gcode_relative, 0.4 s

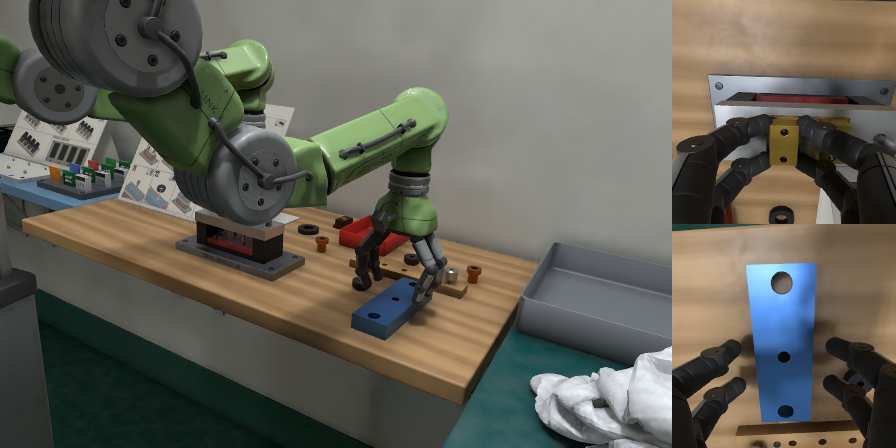R 394 -334 50, 0 0 -100, 21 98 0, 70, tips 19 -43 146, 18 43 147, -18 43 147, -18 -43 147. L 468 -25 99, -1 -1 -100, 17 99 -1, 19, tips 18 17 146, 18 -17 146, -18 -17 146, -18 17 146. Base. Camera -333 -485 388, 89 32 -32, 36 -93 7

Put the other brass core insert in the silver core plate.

T1 G91 G1 X0.0 Y0.0 Z0.0 A0.0 B0.0 C0.0 S69.5
T2 G91 G1 X1.0 Y-0.9 Z-3.2 A0.3 B0.5 C0.0 S3.7
